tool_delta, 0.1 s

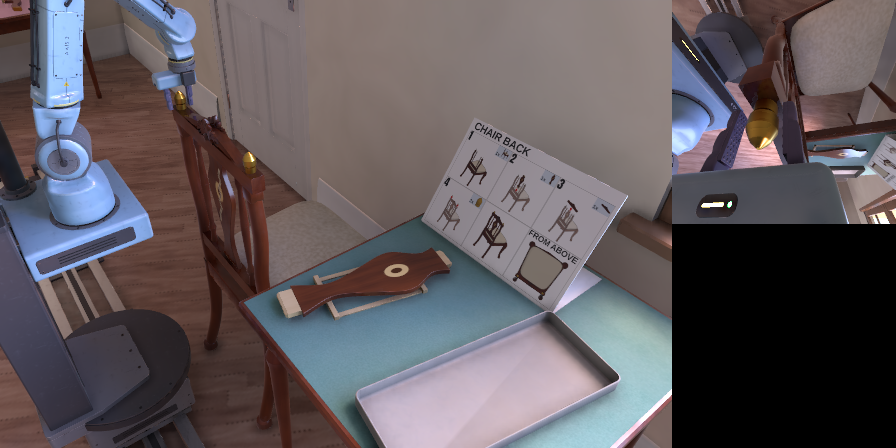R -401 664 1370, -1 100 -1, 84 1 55, 44. Base. Camera 1645, 0 62 78, 100 0 0

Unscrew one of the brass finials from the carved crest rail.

R491497500499500554500
